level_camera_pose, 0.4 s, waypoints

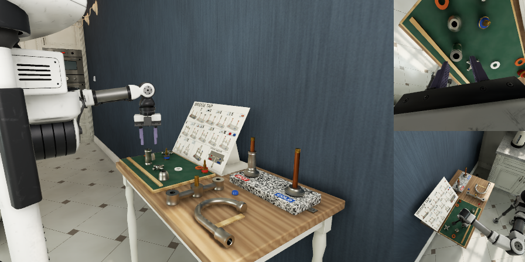R -213 254 1004, 0 100 -1, 98 0 19, 46. Base. Camera 372, 0 20 98, 100 1 0
R447564501500600499598500519046 B500500500

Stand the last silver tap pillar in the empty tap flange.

R445575502500600499598501520046
